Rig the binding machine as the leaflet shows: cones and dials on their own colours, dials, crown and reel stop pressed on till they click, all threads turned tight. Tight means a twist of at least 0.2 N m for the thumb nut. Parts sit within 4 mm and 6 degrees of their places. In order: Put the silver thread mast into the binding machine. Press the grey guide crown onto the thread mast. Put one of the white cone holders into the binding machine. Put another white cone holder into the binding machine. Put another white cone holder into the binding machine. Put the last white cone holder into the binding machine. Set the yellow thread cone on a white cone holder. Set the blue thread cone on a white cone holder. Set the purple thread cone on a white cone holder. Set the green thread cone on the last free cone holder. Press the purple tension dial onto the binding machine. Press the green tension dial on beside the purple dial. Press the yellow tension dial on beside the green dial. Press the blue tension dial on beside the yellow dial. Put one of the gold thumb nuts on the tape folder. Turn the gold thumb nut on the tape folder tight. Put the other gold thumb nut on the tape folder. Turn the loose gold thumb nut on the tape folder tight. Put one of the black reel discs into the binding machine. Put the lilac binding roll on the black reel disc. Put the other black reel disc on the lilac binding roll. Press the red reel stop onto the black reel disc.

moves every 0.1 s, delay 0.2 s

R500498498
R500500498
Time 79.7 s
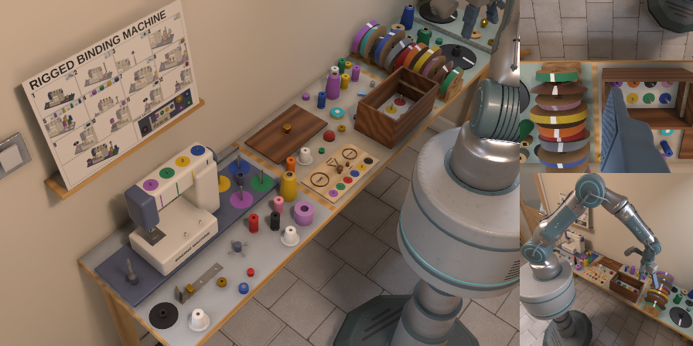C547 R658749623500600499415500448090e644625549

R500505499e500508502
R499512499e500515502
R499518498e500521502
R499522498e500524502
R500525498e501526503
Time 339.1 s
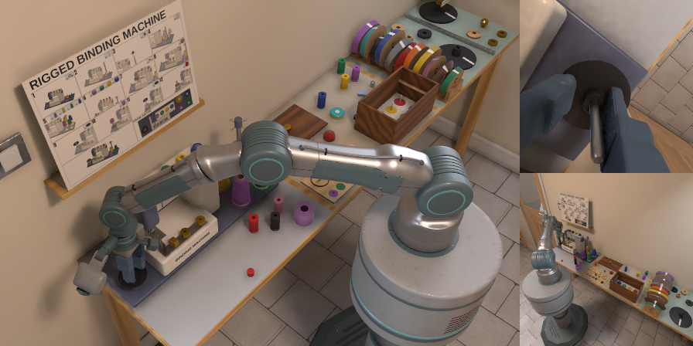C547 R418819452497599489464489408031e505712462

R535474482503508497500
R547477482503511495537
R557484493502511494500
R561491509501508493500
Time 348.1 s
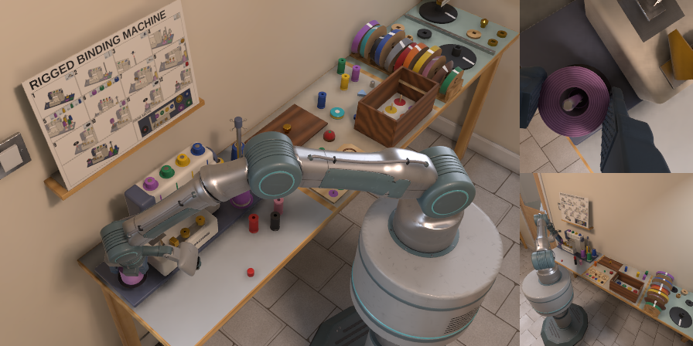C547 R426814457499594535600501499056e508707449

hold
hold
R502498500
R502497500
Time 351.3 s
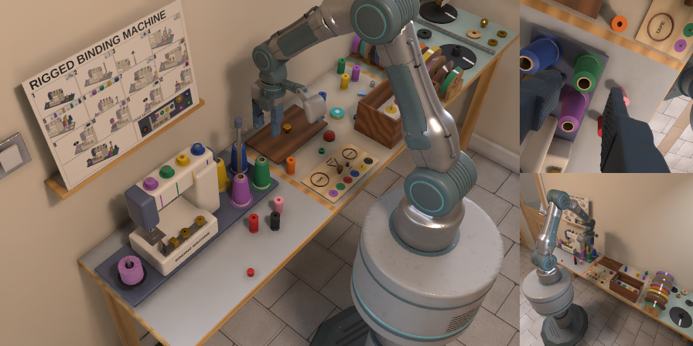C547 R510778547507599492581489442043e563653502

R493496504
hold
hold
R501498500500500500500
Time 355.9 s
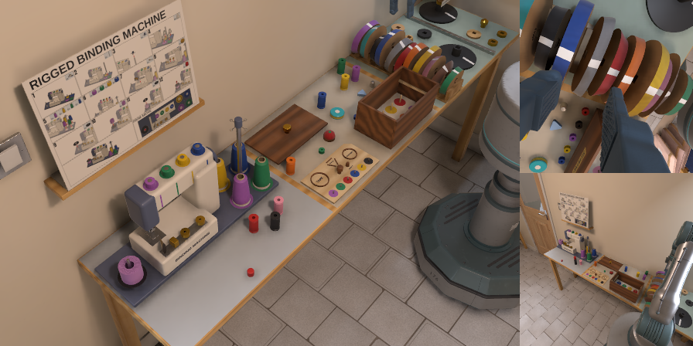C547 R631776693516598491583482447043e681659647

R502502504500501501500
R504506510500502501500
R507514520501503502500
R508520527502505503500
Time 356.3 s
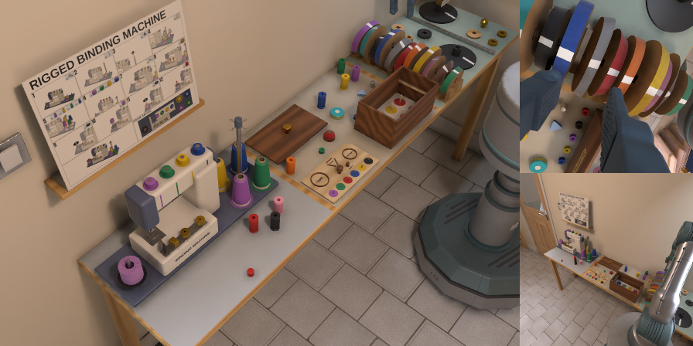C547 R631776694516598491582482446043e681660649

R510523531502506503500
R509522530501505503500
R507517522501504503500
R505510514
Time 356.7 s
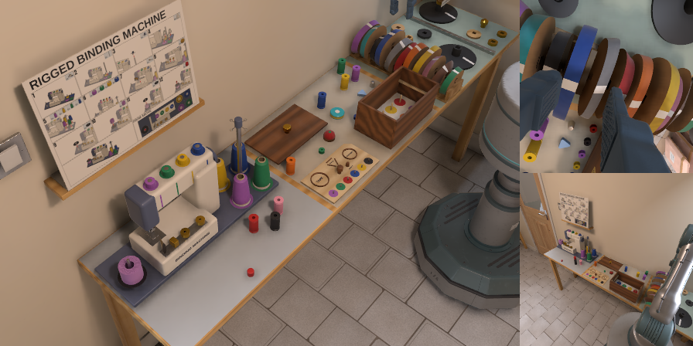C547 R634785705512599492579486441043e681665657

R503503506
R502501502501501500500
hold
hold
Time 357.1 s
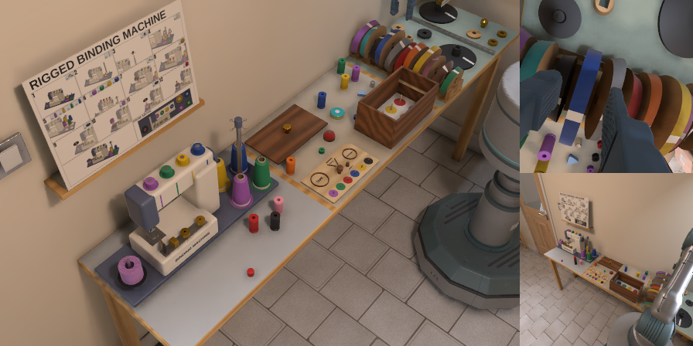C547 R635789710509599492578488438043e681667660

R502501504
R504505510501501501500
R507513520501503502500
R508520528501504503500
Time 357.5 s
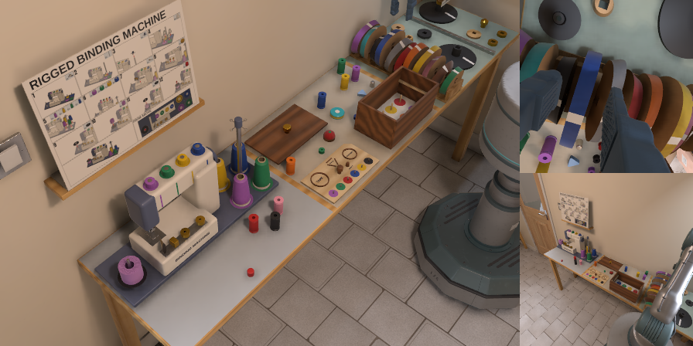C547 R636790711509599492577488438043e681667660

R508532534500504503500
R504540535499503503500
R500543527
R496538518498500501500
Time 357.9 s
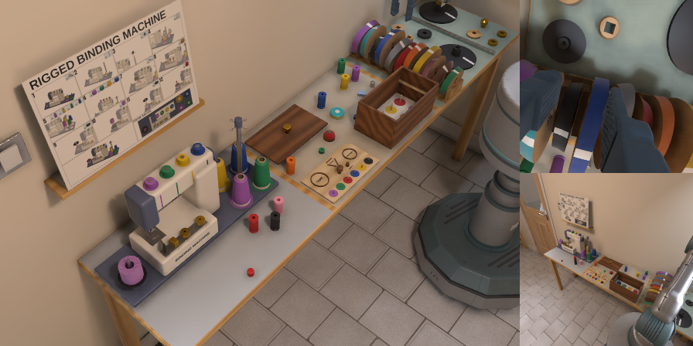C547 R638798722506600493575491434043e681674668

R495527509
R496517505499499500500
R498507501
hold
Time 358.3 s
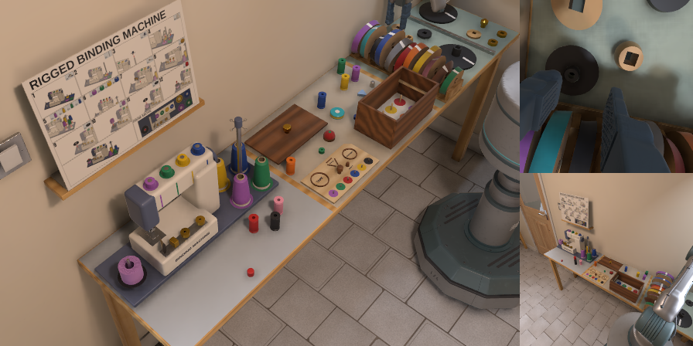C547 R637814730504599489574489434043e677688678

hold
hold
R499504501
R497510502
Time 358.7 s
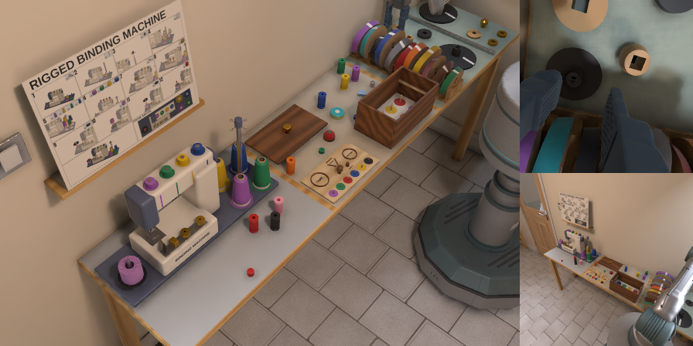C547 R637817731505599489574489434043e677690679

R496518502
R496523502
R497523501
R499521499
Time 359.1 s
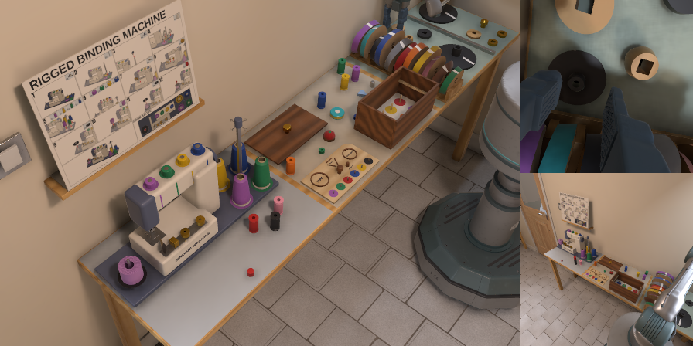C547 R635821732505599489574489434043e675694680

R501517497
R501513497501500501489
R500507499
R500502500500500500478
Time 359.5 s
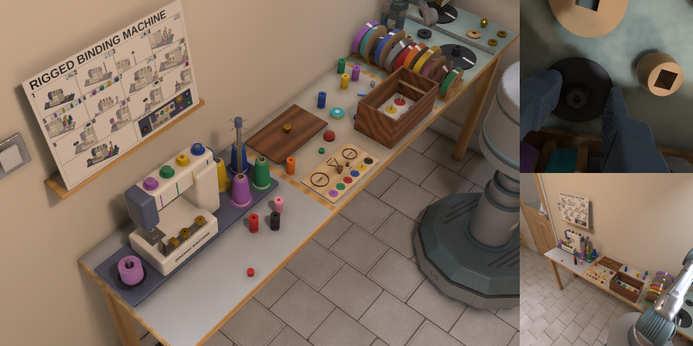C547 R635831732505599489574489434043e673701683

R500500501
R500501500
hold
hold
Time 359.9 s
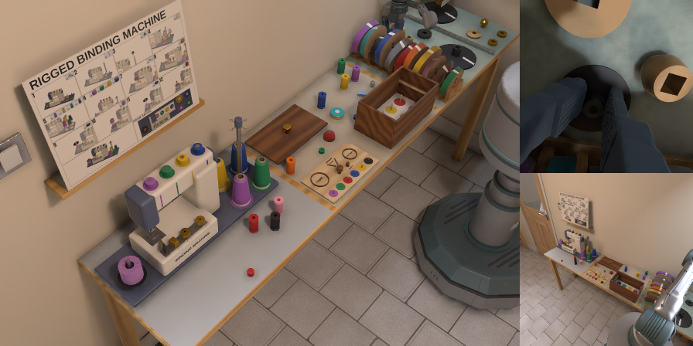C547 R634832732504599489574490434021e673702683

R500501499500500500490
hold
hold
R501500499
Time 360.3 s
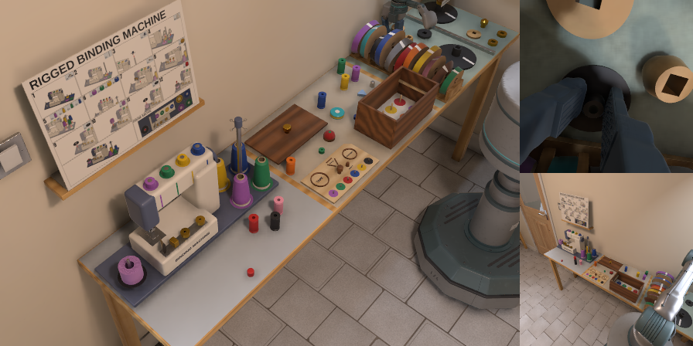C547 R634832732504599489574490434020e673702683

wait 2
R501494499
R502487500501500501500
R503479503
R506475506502500501500
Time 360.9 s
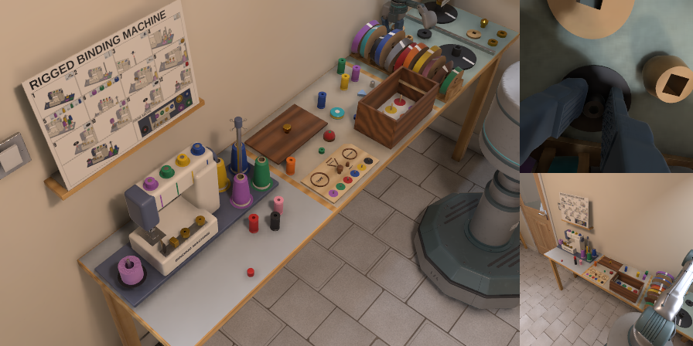C547 R634832732504599489574490434020e673702683

R510472508502500500500
R514469507502500500500
R517458503501499499500
R518448496500498499500
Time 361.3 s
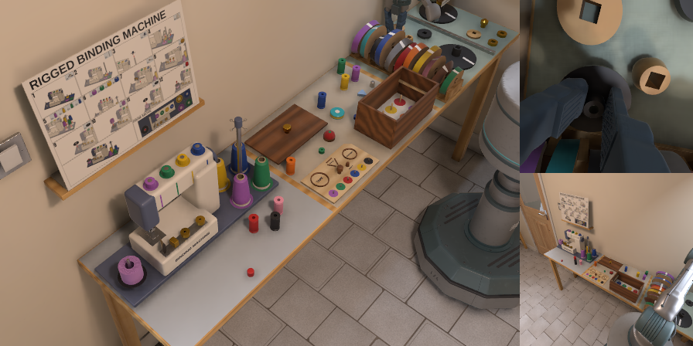C547 R636823734503600492575492434020e676695681

R511443482498496500500
R502445468497494501500
R492453456497493500500
R486461448497493500500
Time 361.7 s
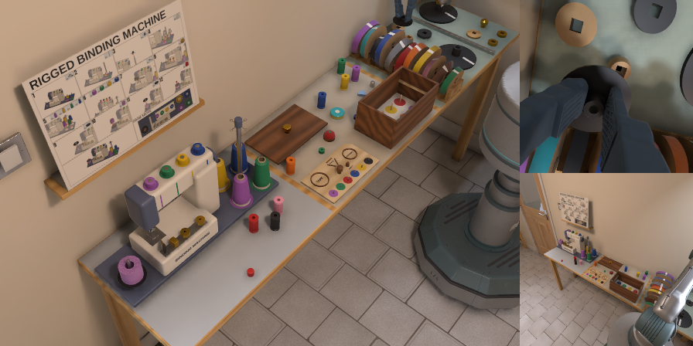C547 R642801731503600492577492437020e684676672

R481473442497492500500
R478480439498492499500
R476486438499492499500
R475489438500492499500
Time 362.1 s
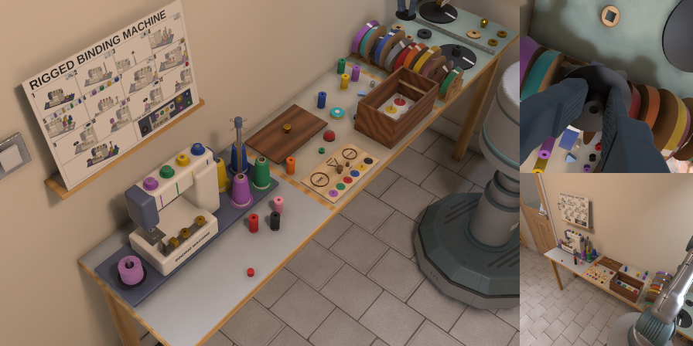C547 R637788713504599490583491444020e684666661

R476491438500491499500
R476492438499491499500
R476492438499492500500
R475492438499492500500
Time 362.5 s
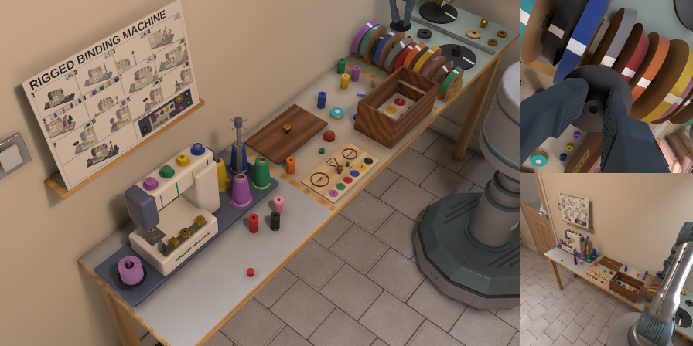C547 R627783688507599491588490454019e681659647

R476492438499492500500
R476491438499492500500
R476492438499492500500
R476492438499492499500
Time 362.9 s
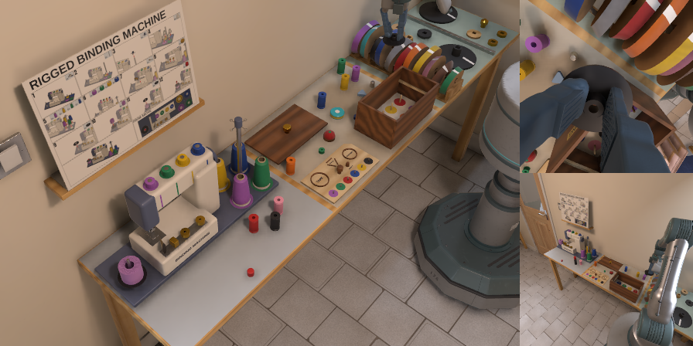C547 R615780660509599492593489466019e676656631

R476492439498492499500
R476492440498492498500
R479493444498493498500
R482493451498494497500
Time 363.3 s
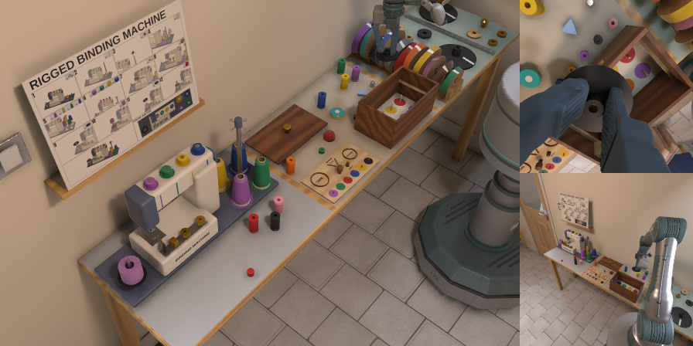C547 R606777638511599493596487476019e673656622

R487494465498496498500
R492496478499497499500
R497498490
R500498496
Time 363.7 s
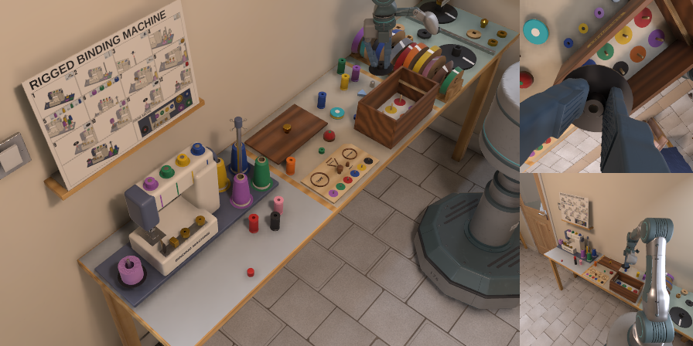C547 R598775618516598492597483485019e667659614

hold
hold
hold
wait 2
R502499501
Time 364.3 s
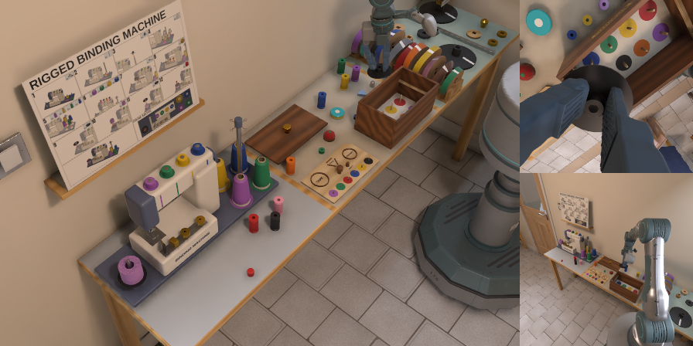C547 R597774616516598492597483486019e667659613

hold
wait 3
B499502500
B498507500
B496513500
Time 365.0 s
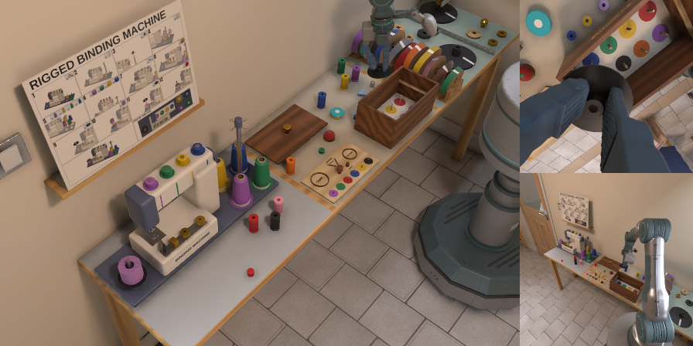C547 R597775616516598492597483486019e667659613

B494519500
B492525500
B491531500
B490536500
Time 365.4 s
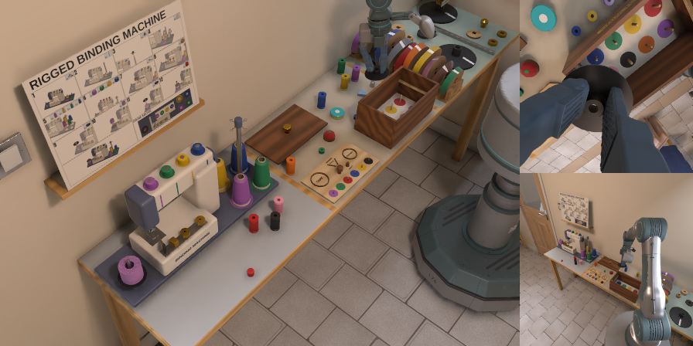C547 R594775613516598492597483486019e663659609

B488540500
B486545501
B485550501
B484554500
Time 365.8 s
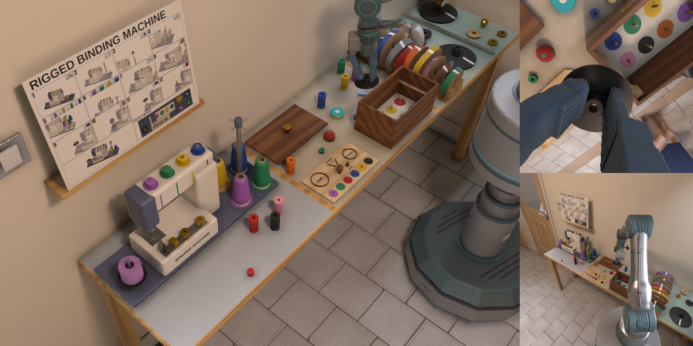C547 R584775602516598492597483486019e654659598

B482558500
B481562500
B480565501
B480567501
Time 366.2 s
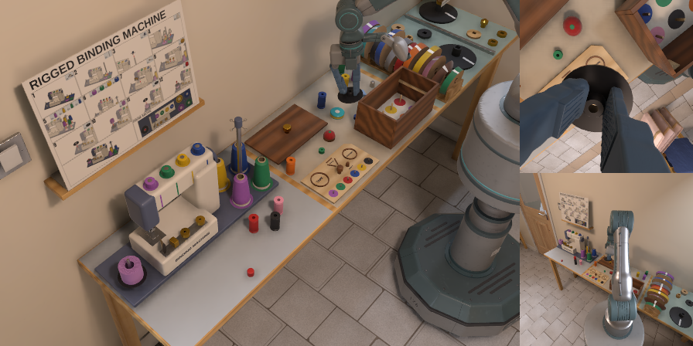C547 R569775584516598492597483486019e639659581

B479570501
B479572500
B478573500
B477574500
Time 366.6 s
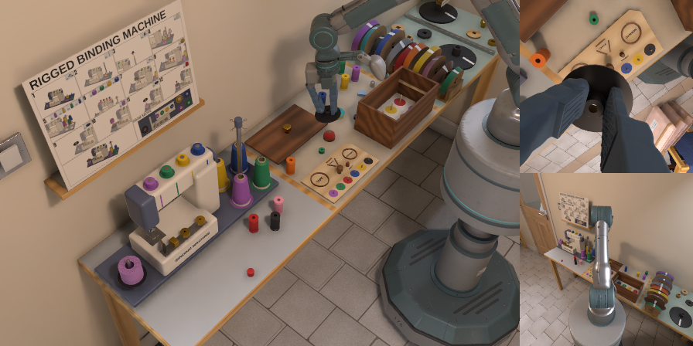C547 R550774562516598492598483486019e620659559

B477575501
B477575501
B477575500
B478574500
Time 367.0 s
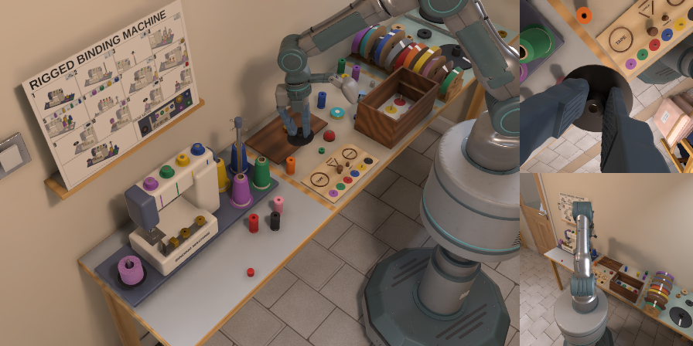C547 R529774538516598492598483486019e599659535

B478573500
B479571501
B479570500
B480567501
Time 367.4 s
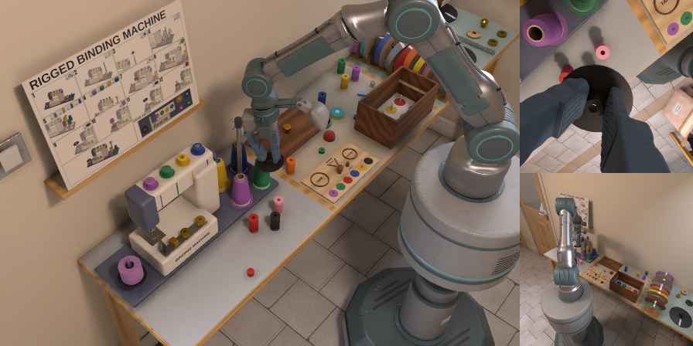C547 R508775514516598492598483486019e578659511

B480564500
B481560500
B483557500
B484553501
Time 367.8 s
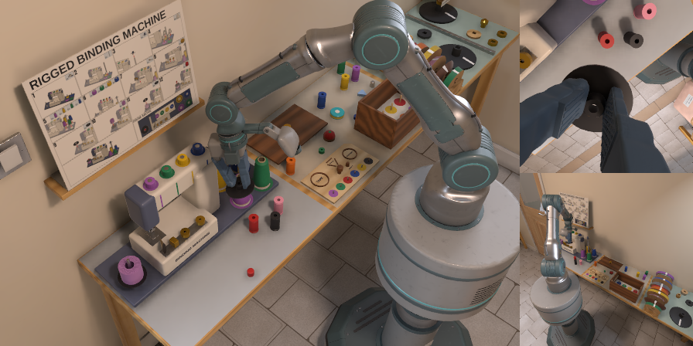C547 R489775492516598492598483487019e559659489

B485549501
B487544500
B488539500
B490534500
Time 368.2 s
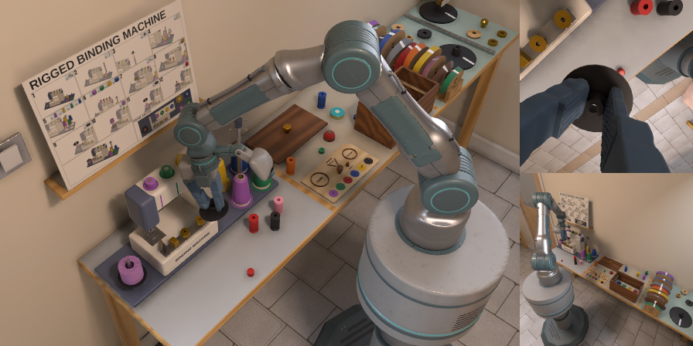C547 R472775472516598492598483487019e541659468

B491529500
B493523500
B495518500
B497512500
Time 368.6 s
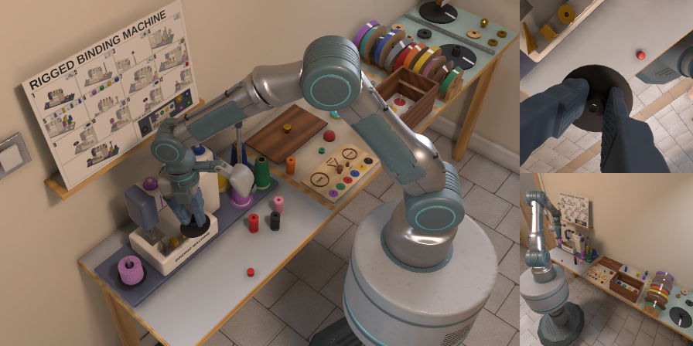C547 R464774463516598492598483487019e534659460

B498506500
hold
hold
hold
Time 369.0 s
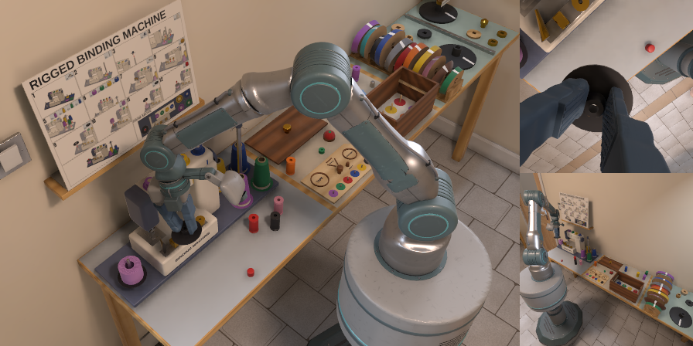C547 R460775458517598492598483487019e530659456

hold
R495502500500499501500
R487507501
R473516501500498502500
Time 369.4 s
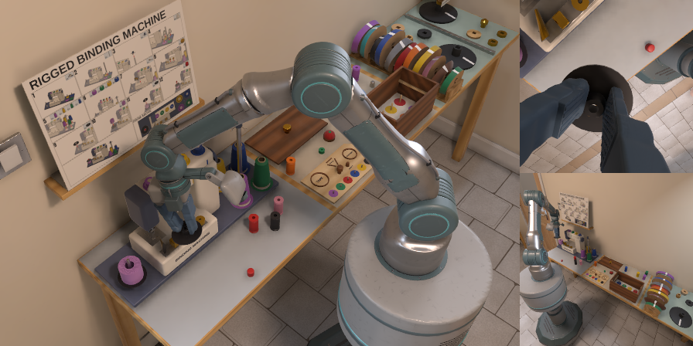C547 R460774458516598492598483487019e530659456

R460523502501497503500
R450529502501496504500
R446532502500495504500
R449531502500495504500
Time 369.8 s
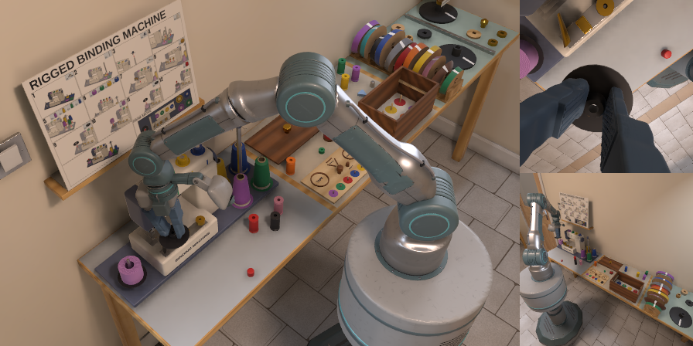C547 R450781459515599493598485490019e521667456

R455528502500496504500
R468520502500497503500
R480513501
R491504500
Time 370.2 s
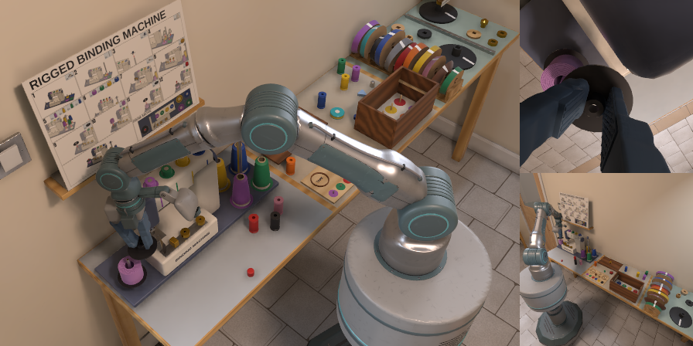C547 R429794460512599494599488496019e506686457

hold
hold
hold
hold
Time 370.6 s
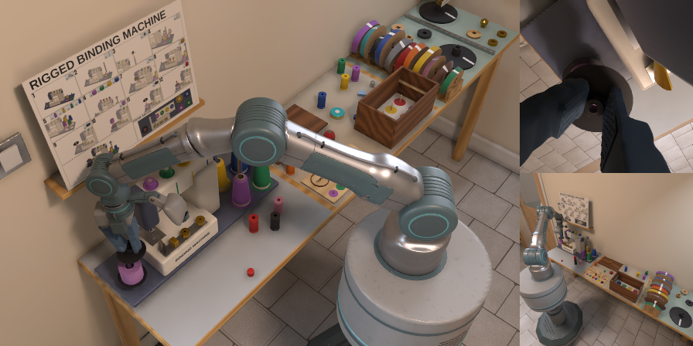C547 R423798460511599494599489497019e503692457

hold
hold
R501498499
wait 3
R499499496501500503500
R497498492501500506500
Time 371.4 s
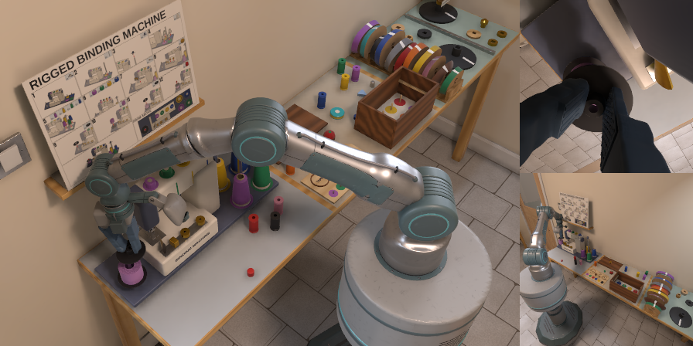C547 R423798460511599494599489497019e502692457

R496497489501500508500
R497497490500500507500
R498498493500500504500
hold
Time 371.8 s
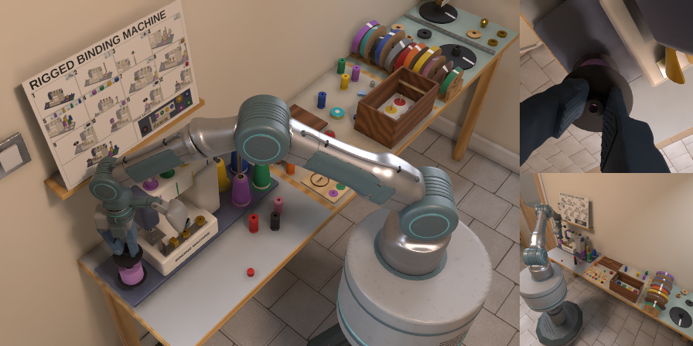C547 R421797457501600495600498497019e505688455

R501498500500500501500
hold
hold
R501503499
